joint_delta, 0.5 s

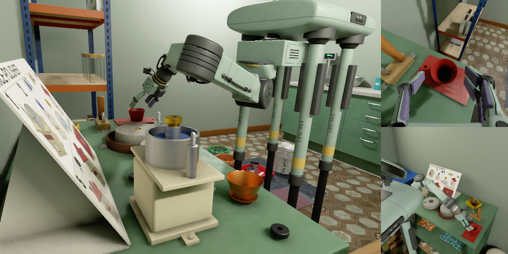R joints -21 106 79 139 107 57 -57, 464 -401 935, 20 -66 -72, -96 -28 0, 86. Torso joints 608. Base. Camera 965 590 1135, -60 -76 -26, -79 61 5

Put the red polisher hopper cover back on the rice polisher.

R553478565465569492480499 B500500500
